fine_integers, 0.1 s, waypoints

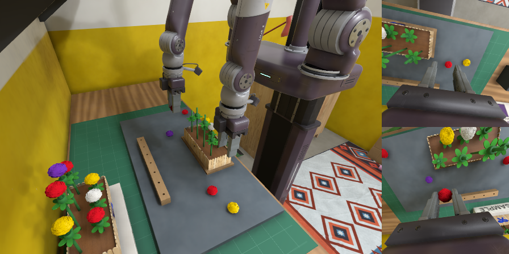R 415 -87 208, 2 -1 -100, 2 100 -1, 33. L 345 163 175, -1 -1 -100, 2 100 -1, 41. Base. Camera 643 526 564, -36 -74 -57, -90 44 0
41479,-8687,20815,307,31222,-110,3291,34502,16285,17496,-301,-31312,170,4054,0,0,0

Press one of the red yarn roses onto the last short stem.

36944,-3158,24570,298,31283,107,0,36295,22373,13000,-154,-31350,-75,4001,23,-47,8
